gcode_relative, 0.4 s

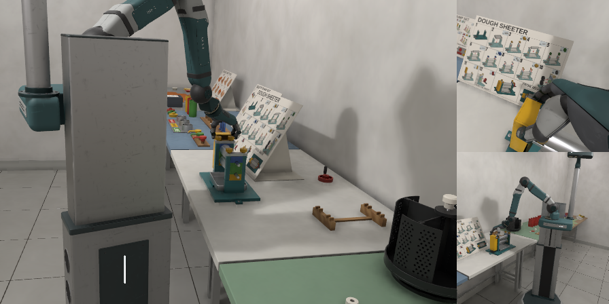R 226 -503 1015, 44 -13 -89, -29 -96 -1, 53, tips 15 12 124, 21 80 125, 4 80 125. Base. Camera -1155 309 1389, 82 -50 -26, -50 -86 6

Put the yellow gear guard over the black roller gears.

G91 G1 X-2.3 Y0.7 Z-11.4 A-0.1 B0.2 C0.0 S38.0
